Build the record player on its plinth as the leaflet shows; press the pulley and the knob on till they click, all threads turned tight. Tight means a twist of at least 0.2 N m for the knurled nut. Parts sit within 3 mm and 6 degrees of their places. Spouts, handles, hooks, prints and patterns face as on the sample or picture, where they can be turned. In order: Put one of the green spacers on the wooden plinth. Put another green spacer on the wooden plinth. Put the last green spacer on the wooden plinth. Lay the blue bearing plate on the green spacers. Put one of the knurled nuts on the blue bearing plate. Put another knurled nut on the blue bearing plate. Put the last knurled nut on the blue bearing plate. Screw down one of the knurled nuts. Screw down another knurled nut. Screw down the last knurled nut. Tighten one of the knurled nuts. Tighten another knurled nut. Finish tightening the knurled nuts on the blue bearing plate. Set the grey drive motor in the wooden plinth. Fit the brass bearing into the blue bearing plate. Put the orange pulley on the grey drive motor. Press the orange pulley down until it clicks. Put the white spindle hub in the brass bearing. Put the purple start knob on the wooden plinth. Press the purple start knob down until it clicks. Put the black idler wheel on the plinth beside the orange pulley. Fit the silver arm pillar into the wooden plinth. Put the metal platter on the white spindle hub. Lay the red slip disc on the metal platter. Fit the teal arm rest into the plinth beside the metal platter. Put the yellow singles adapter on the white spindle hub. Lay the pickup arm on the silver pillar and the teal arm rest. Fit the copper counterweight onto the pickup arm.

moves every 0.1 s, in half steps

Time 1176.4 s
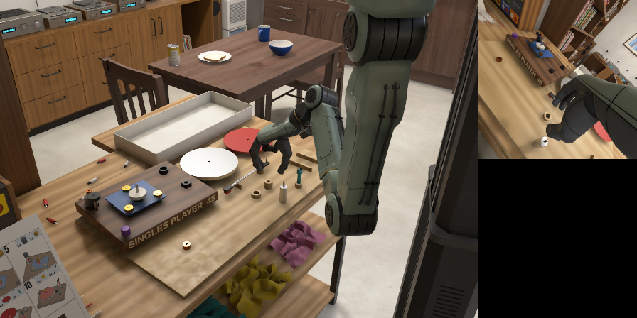C530 R527676542499600500407499537043t519524648i530587650m508587650r486548580e565652456

R569542515500508496500
R545536509500506496500
R524522504
hold
hold
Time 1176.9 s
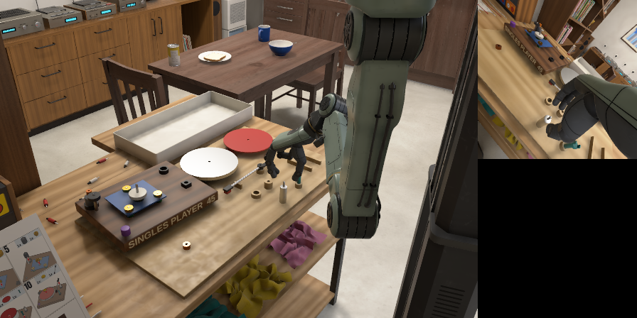C530 R536682543500600500409500540044t519524648i530587650m508587650r486548580e565652454

hold
hold
R500526502t500503500i500497500m500497500
R500554502t500504500i500495500m500495500
R498562502t500504500i500495500m500495500
R498558502t500503500i500495500m500495500
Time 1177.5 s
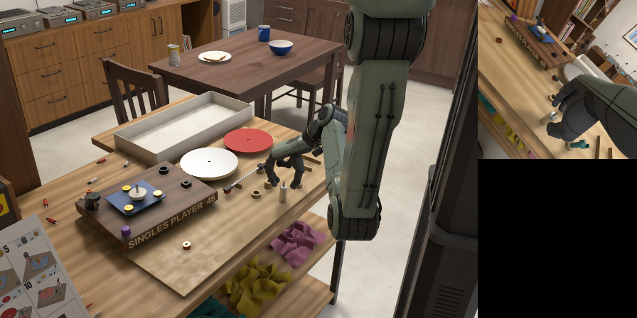C530 R536692544500600500408500540036t520528648i530582650m508583650r486548580e565652453

R500548500t500503500i500495500m500495500
R500536498t500503500i500495500m500495500
R500520498t500503500i500495500m500495500
R500506500t500503500i500495500m500495500
Rt500504500i500495500m500495500
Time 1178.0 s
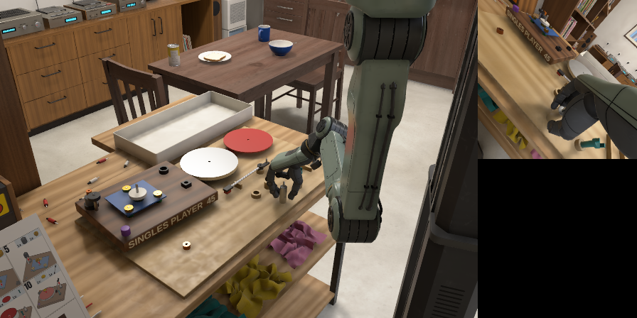C530 R536700544500600500408500540024t520532648i530575650m508575650r486548580e565652451

Rt500504500i500495500m500495500
Rt500504500i500495500m500495500
Rt500504500i500494500m500495500
Rt500499500i500499500m500495500
Rt500505499i500497499m500498499
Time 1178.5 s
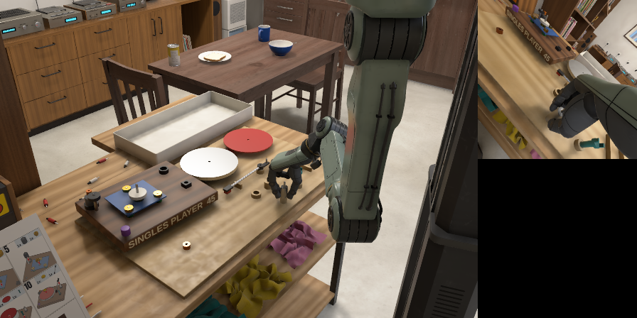C530 R536700544500600500408500540015t520534649i531569651m508569651r486548580e565652451

Rt501514496i499494497m500495497r500500497
Rt501518495i499492497m500494496r500500496
hold
Rt501516496i498492498m499493497r500500497
R498496500r500500497
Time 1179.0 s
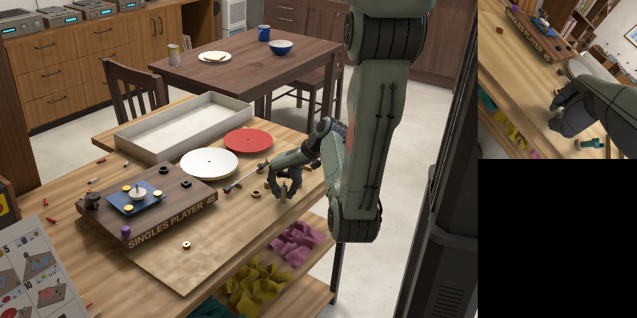C530 R536700544500600500408500540012t520537648i531568650m508569650r486548575e565652451

R484480505500502500500t502516496i498491497m499492497r500500497
R465460510r500501497
R445442514500502500500m500492496r500501497
R429434517500504502500t502519494i498490496m500491496r500501497
R418442522500504502500t502521493i498489496m499490495r500501497
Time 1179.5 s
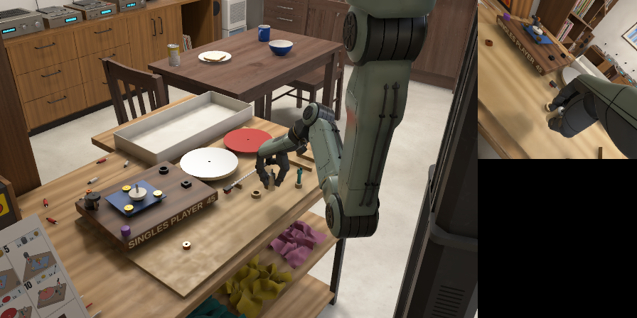C530 R524688547500600500409500543012t520537649i531568650m508568650r486550570e565652456

R412454524500504500500t503523493
R406468525500506500500i497489496r500501498
R402482525500506502500i497488495r500502499
R400492525500504502500
R400498527502504502500
